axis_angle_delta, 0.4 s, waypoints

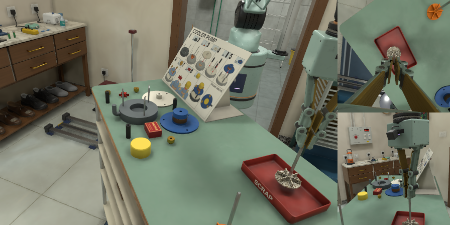R 929 236 173, 0 0 -100, 10 -100 0, 6. Camera 1507 66 499, -82 -26 -50, -35 93 8

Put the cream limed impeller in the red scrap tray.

position: 0.0 0.0 -2.4; rotation: 0.13 -0.90 0.41 0.1; gripper: 0.0
